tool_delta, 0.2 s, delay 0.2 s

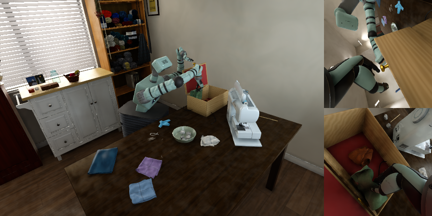R 276 660 1546, -37 85 37, 60 53 -60, 0, tips 11 30 105, 18 40 105, 4 40 106. L 255 433 1745, 82 37 -44, 43 11 90, 22, tips 13 -15 104, 13 -63 105, 5 -37 62. Base. Camera 845, -4 47 88, 100 8 0

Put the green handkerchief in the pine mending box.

R499505531505500500501t504523489i499486493m501492495 L500500500500500500499t500500500i500500500m500500500 B500500500
